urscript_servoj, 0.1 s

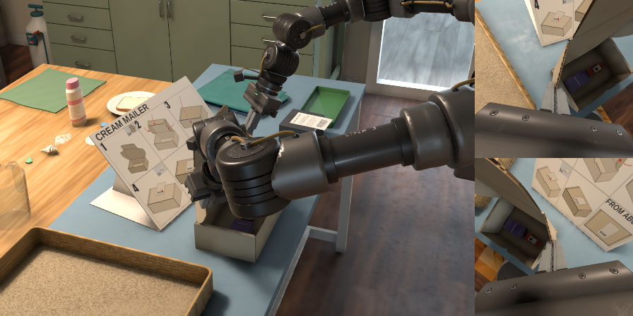R joints 81 26 -99 75 -49 -5 88, 666 -149 197, 30 33 -89, 75 -66 0, 2. L joints 74 31 -93 87 -48 -19 97, 635 151 179, 39 -31 -87, -63 -78 -1, 2. Torso joints 883. Base. Camera 101 1126 982, 36 -77 -53, -91 -41 -1
servoj([1.4077, 0.4606, -1.7193, 1.3148, -0.8533, -0.0837, 1.5395]) # right
rq_move(250) # right
servoj([1.2927, 0.5452, -1.6216, 1.5168, -0.8325, -0.3361, 1.6934]) # left
rq_move(249) # left
set_torso([0.883])
set_base([0.000, 0.000, 0.0000])

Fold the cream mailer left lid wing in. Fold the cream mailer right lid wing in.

servoj([1.3974, 0.4548, -1.7061, 1.3927, -0.8703, -0.2186, 1.7673]) # right
rq_move(255) # right
servoj([1.2735, 0.5062, -1.5986, 1.5661, -0.8953, -0.4933, 1.9255]) # left
rq_move(254) # left
set_base([0.000, 0.000, -0.0003])
